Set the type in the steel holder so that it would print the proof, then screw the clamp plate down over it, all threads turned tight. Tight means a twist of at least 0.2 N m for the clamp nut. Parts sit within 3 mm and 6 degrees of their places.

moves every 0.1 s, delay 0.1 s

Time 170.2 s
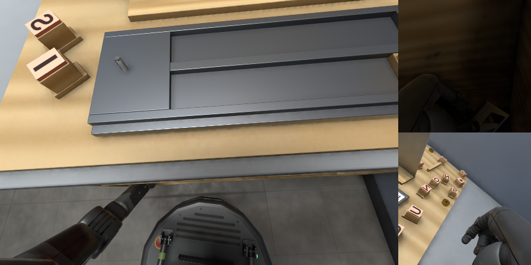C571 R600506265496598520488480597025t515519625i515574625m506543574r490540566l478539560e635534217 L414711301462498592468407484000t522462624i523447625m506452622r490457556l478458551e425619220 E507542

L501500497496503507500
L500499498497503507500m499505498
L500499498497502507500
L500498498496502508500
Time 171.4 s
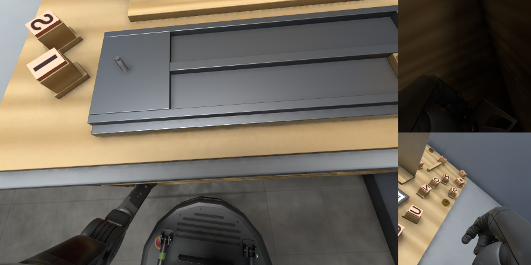C571 R600506265496598520488480597025t515519625i515574625m506543574r490540566l478539560e635534217 L415712299473502596496400501000t521461624i522446625m506452623r490457556l478458551e428620213 E507542

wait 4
L499499500
hold
Lt489466481m500504498
hold
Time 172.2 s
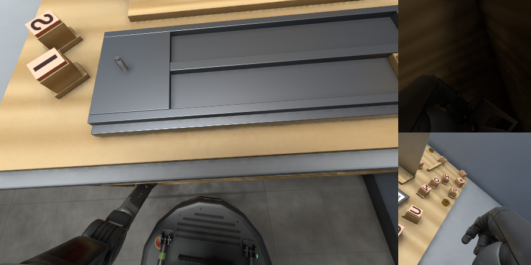C571 R600506265496598520488480597025t515519625i515574625m506543574r490540566l478539560e635534217 L415712298473503596497400502000t521461624i522446625m506452623r490457556l478458551e429620213 E507542

hold
L499499500500500501500
L499500500500500502500
L500499499499500503500
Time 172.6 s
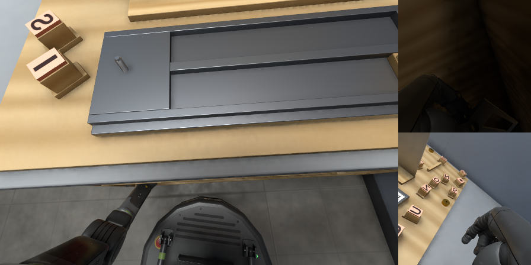C571 R600506265496598520488480597025t515519625i515574625m506543574r490540566l478539560e635534217 L415712298474503596498400503000t521461624i523446625m506451623r490457556l478458551e429620213 E507542

L501499498499500504500m500504499
L500498497499500506500e510500498
L500498496498501506500
L501498493498501506500
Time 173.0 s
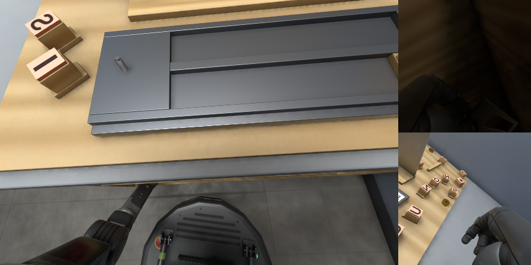C571 R600507265496598520488480597025t515519625i515574625m506543574r490540566l478539560e635534217 L415712298474503597505400504000t521461624i523446625m506451623r490457556l478458551e432620212 E507542

L500498490498501505500
L501497488499501503500
L500496488499500502500
L499496487499500502500
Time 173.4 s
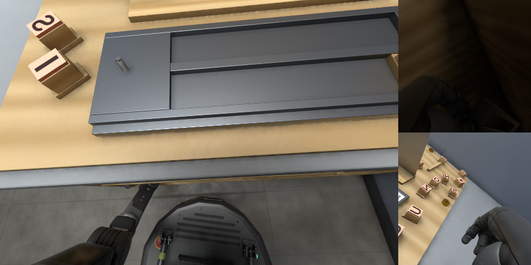C571 R600507265496598520488480597025t515519625i515574625m506543574r490540566l478539560e635534217 L416712295476504597510401507000t521461623i523446625m506451623r490457556l478458551e433620209 E507542

L499496488499501502500
L499497488
L498497488499501501500
L498497488
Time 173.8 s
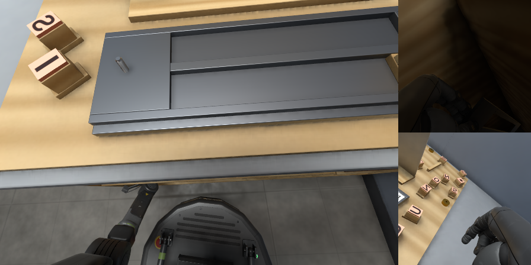C571 R600507265496598520488480597025t515519625i515574625m506543574r490540566l478539560e635534217 L416711290477505597513401508000t521461623i523446625m506451623r490457556l478458551e434620203 E507542

L498497488500501501500
L498497491500501501500
L498498493
L499498495500500500500
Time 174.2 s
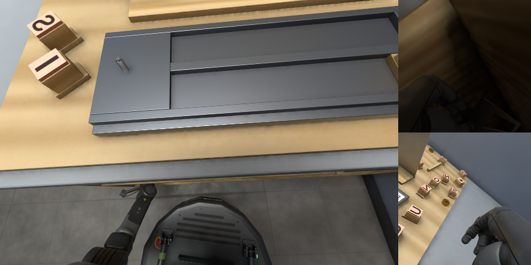C571 R600507265496598520488480597025t515519625i515574625m506543574r490540566l478539560e635534217 L415710285479506598514401509000t521461623i523446625m506451623r490457556l478458551e433619198 E507542

L499499496
hold
hold
hold
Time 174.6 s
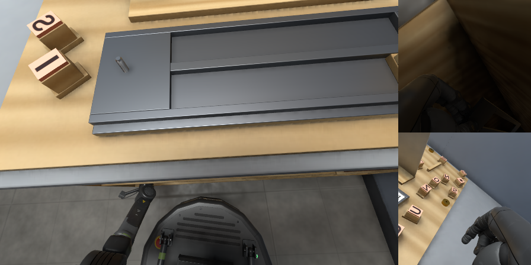C571 R600507265496598520488480597025t515519625i515574625m506543574r490540566l478539560e635534217 L415710284479507598514401510000t521461623i523446625m506451623r490457556l478458551e433619196 E507542

L499499501500500500500 B500499501
L499499503500501500500 B499497504
L499498507 B498494508
L500498509500502500500 B498491510
L500499511500503500500 B498489512
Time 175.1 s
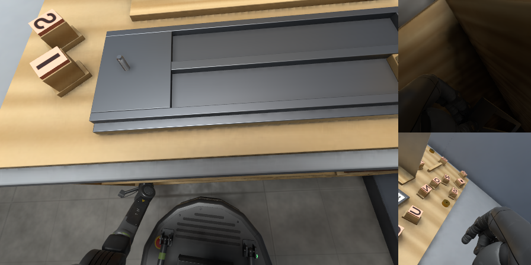C571 R600507265496598520488480597025t515519625i515574625m506543574r490540566l478539560e635534217 L415710285481507598514401509000t521461623i523446625m506451623r490457556l478458551e432619197 E507542

L499500512500503500500 B497488514
L499499514501503500500 B497487516
L500498515501503500500 B497486518
L500499516500503501500 B497486518
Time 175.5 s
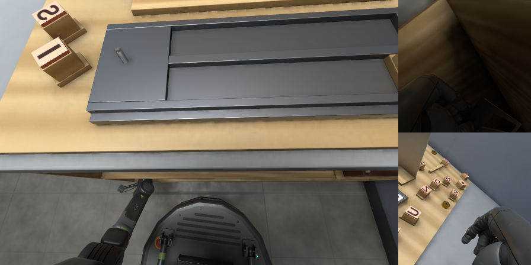C571 R600507265496598520488480597025t515519625i515574625m506543574r490540566l478539560e635534218 L415710291486506599514401508000t521461623i523446625m506451623r490457556l478458551e429619202 E507542

L501499515500503500500 B496486518
L500499515500503500500 B496485518
L500499514500503500500 B497486517
L501499513500503500500 B498488515
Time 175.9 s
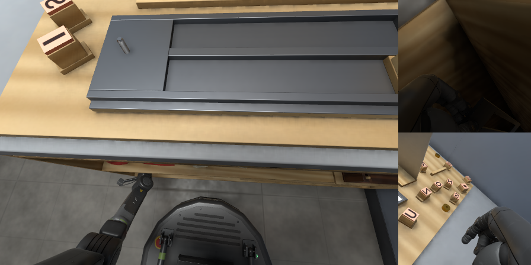C571 R600507265496598520488480597025t515519625i515574625m506543574r490540566l478539560e635534217 L415710297490507599515401508000t521461623i523446625m506451623r490457556l478458551e427619207 E507542

L500500512500503500500 B498489513
L500499510500502500500 B498491511
L501498508 B498493509
L500499504500501500500 B498495506
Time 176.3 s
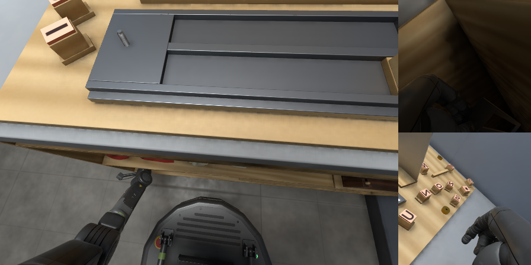C571 R600507265496598520488480597025t515519625i515574625m506543574r490540566l478539560e635534217 L415709302495507600515401508000t521461623i523446625m506451623r490457556l478458551e425619211 E507542

L500500502
hold
hold
L499499500
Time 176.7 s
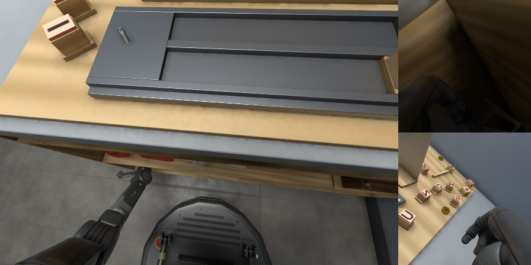C571 R600507265496598520488480597025t515519625i515574625m506543574r490540566l478539560e635534217 L416710303496507600515401507000t521461623i523446625m506451623r490457556l478458551e425619213 E507542

hold
hold
hold
L500499498i496521490m500503499
L499499496500500501500
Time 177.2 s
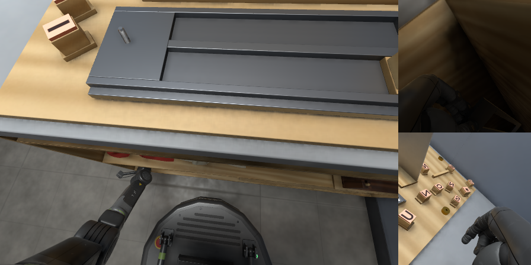C571 R600507265496598520488480597025t515519625i515574625m506543574r490540566l478539560e635534217 L416710303496507600515401508000t521461623i523446625m506451623r490457556l478458551e425619213 E507542

L499499494
L499499492500500502500i495520490
L498499489500501502500
L498499486499501502500
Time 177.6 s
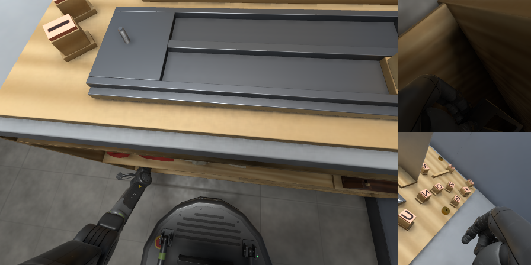C571 R600507265496598520488480597025t515519625i515574625m506543574r490540566l478539560e635534217 L415710300496507600517402508000t521461623i524446626m507450623r490457556l478458551e425619211 E507542

L497499485499501502500t489468482i495519492m499505499
L497499484
L497499484500501502500t490468482i496521490m499506498
L497499484i498525486m500507497
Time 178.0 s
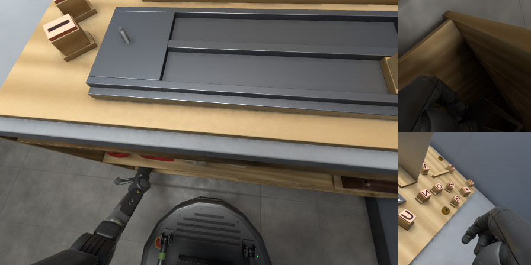C571 R600507265496598520488480597025t515519625i515574625m506543574r490540566l478539560e635534217 L414710294498509600519402509000t519460623i519444626m506450624r490457556l478458551e424618205 E507542

L496499484501501501500
L496499483i496522489
L496499484501501501500i496519491m499506497
L496499483i495518492
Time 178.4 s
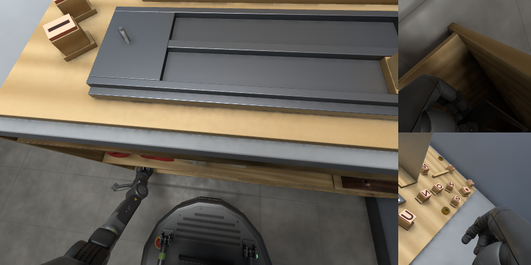C571 R600507265496598520488480597025t515519625i515574625m506543574r490540566l478539560e635534217 L413710287499509600521403509000t519461624i524447625m507449624r490457556l478458551e421617201 E507542

L495499485500501501500
L496499486500501500500t495470484i497519491m499515493
L496499489501501500500t504474488i496511495m498523489
L497499490t510481492m496525487
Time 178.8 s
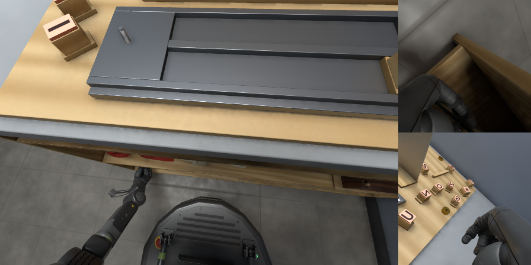C571 R600507265496598520488480597025t515519625i515574625m506543574r490540566l478539560e635534217 L411710281501509600522403508000t498447616i520461619m510443627r490457556l478458551e418616197 E507542

L498499492t520484493i499503499m495522488
L499499495i499504498
L499499497500501500500t522482492m497522487
Li500501500
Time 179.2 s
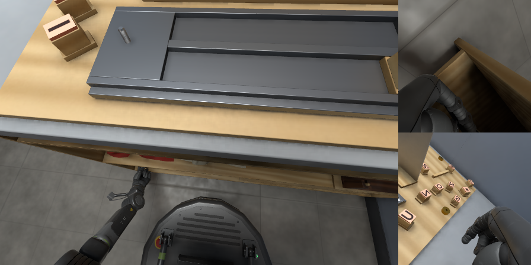C571 R600507265496598520488480597025t515519625i515574625m506543574r490540566l478539560e635534217 L411710279501508600522403508000t496446615i519465618m507445627r490457556l478458551e417615196 E507542

hold
hold
Li499503499
L500499500500500499500
L501498500500500498500
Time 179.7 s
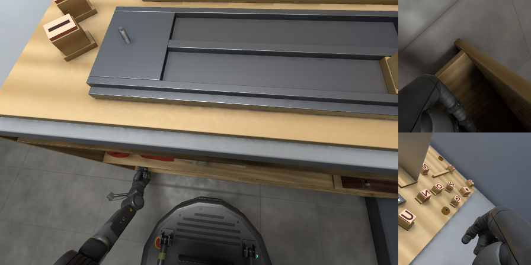C571 R600507265496598520488480597025t515519625i515574625m506543574r490540566l478539560e635534217 L411710278502509600522403508000t497445615i519465619m508445627r490457556l478458551e416615195 E507542

L501498500500499497500t521481492i499503498m496523487
L502498500499499497500
L502498500498498496500
L503497500498497494500t521480491i499503498m495524486
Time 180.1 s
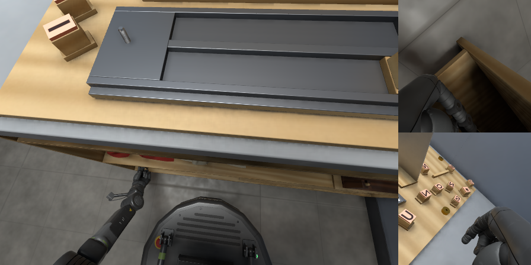C571 R600507265496598520488480597025t515519625i515574625m506543574r490540566l478539560e635534217 L411710278501509600519402509000t497445615i519465619m509445627r490457556l478458551e416614195 E507542

L503497500498497493500
L504497499498497493500
L505497499498496493500
L505497499497496492500
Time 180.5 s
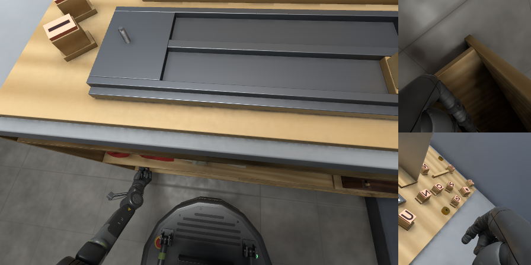C571 R600507265496598520488480597025t515519625i515574625m506543574r490540566l478539560e635534217 L413709278498513599508401513000t497444616i519465619m509444627r490457556l478458551e417614191 E507542

L504497500497496492500
L504497500498497492500
L504498499498496492500
L504498499498496492500
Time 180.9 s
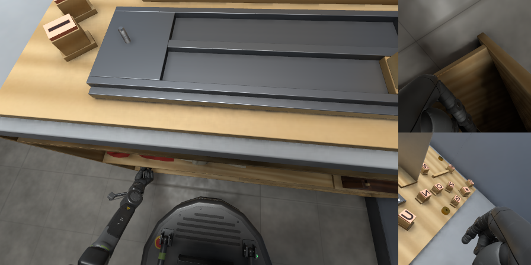C571 R600507265496598520488480597025t515519625i515574625m506543574r490540566l478539560e635534217 L414708278494517598496402517000t497444616i519465619m509444627r490457556l478458551e421614188 E507542

L505498499498496492500
L504498499498497492500
L505498499498496492500
L505498499498496493500
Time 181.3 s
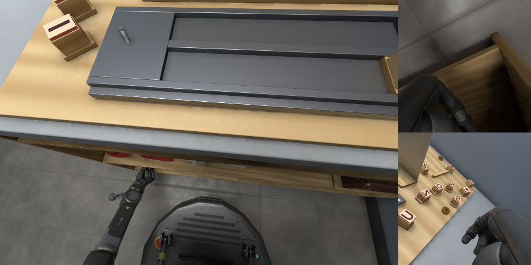C571 R600507265496598520488480597025t515519625i515574625m506543574r490540566l478539560e635534217 L416708278491521597484403520000t497444616i519465619m509444627r490457556l478458551e427615186 E507542

L505498499498496493500
L504498499498496492500
L504498499499496492500
L505499499499496492500e497499499
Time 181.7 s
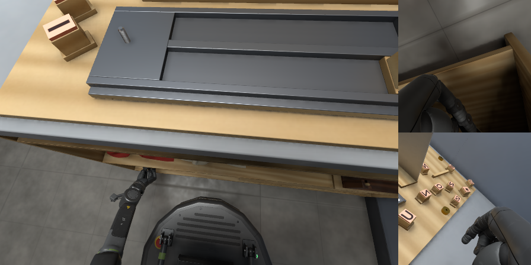C571 R600507265496598520488480597025t515519625i515574625m506543574r490540566l478539560e635534217 L418708277488525596474406521000t497444616i519465619m509444627r490457556l478458551e431615186 E507542

L506499499498497492500e494499499
L505499499498497492500e495499499
L504498499499496492500e495499499
L505499499499496492500e494498500
